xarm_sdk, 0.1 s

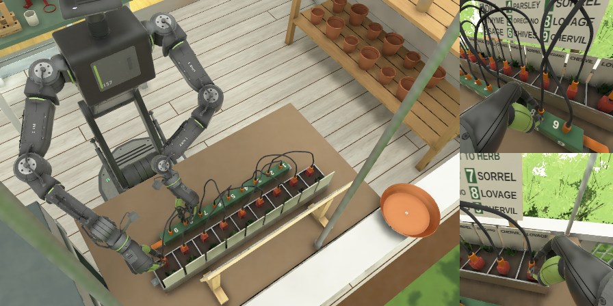R 697 -187 910, 13 57 -81, 99 -14 5, 0, tips 16 36 124, 17 57 125, 7 45 63, -10 43 55, -22 42 51. L 605 -41 866, 42 -39 -82, -70 -71 -2, 0, tips 15 -36 124, 16 -57 126, 6 -45 62, -10 -43 56, -22 -42 51. Base. Camera 1132 -246 2206, -43 31 -85, 56 83 3
right.set_servo_cartesian([696.6, -186.7, 909.7, 176.2, -35.5, 83.9])
right.set_gripper_position(0)
right.move_thumb(15.8, 36.4, 123.8)
right.move_index(17.0, 57.4, 125.4)
right.move_middle(6.9, 44.8, 62.9)
right.move_ring(-10.4, 42.9, 55.4)
right.move_little(-22.1, 41.6, 50.6)
left.set_servo_cartesian([604.9, -41.2, 865.6, -178.6, -35.2, -45.5])
left.set_gripper_position(0)
left.move_thumb(14.9, -36.3, 124.0)
left.move_index(15.9, -57.1, 126.0)
left.move_middle(6.5, -44.7, 62.4)
left.move_ring(-10.0, -43.1, 55.9)
left.move_little(-21.9, -41.9, 51.0)
base.move(0.0, 0.0, 0.0)

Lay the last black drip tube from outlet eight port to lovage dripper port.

right.set_servo_cartesian([696.6, -186.2, 907.8, 176.2, -35.4, 83.9])
right.move_thumb(17.8, 64.2, 111.9)
right.move_index(20.9, 29.8, 111.7)
right.move_middle(6.9, 44.8, 63.0)
right.move_ring(-10.6, 43.1, 55.0)
right.move_little(-21.5, 41.2, 51.4)
left.set_servo_cartesian([604.7, -41.1, 864.1, -178.7, -35.0, -45.5])
left.move_thumb(18.8, -65.0, 111.1)
left.move_index(21.8, -27.3, 111.1)
left.move_middle(6.4, -44.8, 62.3)
left.move_ring(-10.1, -43.3, 55.7)
left.move_little(-21.5, -41.9, 51.0)
